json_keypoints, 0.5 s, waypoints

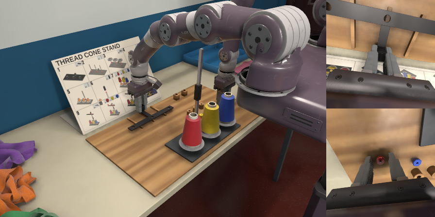R 392 -184 30, -1 0 -100, -2 100 0, 36. L 592 118 42, -1 0 -100, -1 100 0, 17. Base. Camera -178 746 656, 61 -59 -53, -70 -71 0
{"right": {"points": [392.8, -183.8, 150.4, 392.3, -212.0, 30.5, 391.4, -155.8, 30.4]}, "left": {"points": [593.1, 117.7, 162.0, 592.0, 136.4, 42.0, 592.4, 99.0, 42.0]}, "base": [0.0, 0.0, 0.000]}

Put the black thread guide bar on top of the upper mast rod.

{"right": {"points": [392.8, -183.9, 150.4, 392.4, -212.0, 30.5, 391.5, -155.9, 30.4]}, "left": {"points": [566.6, 111.3, 347.5, 565.8, 121.3, 227.5, 566.0, 101.2, 227.5]}, "base": [-0.2, -0.1, 0.000]}
